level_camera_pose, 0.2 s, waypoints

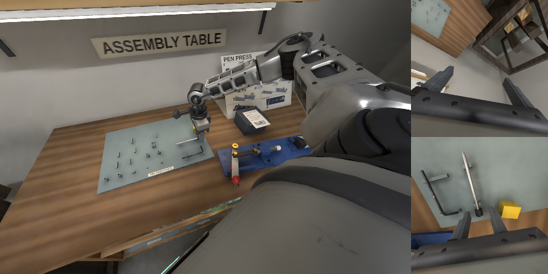R -26 456 416, 0 100 0, -35 0 94, 40. L -480 -102 -26, -40 88 25, -65 -8 -76, 110. Base. Head -39 48. Camera 1338, 0 74 67, 100 0 0
R493614354500600500465500594040 L380475243460588525435492424110 B500500500 E500500

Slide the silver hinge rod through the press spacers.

R493615354500600500465500594040
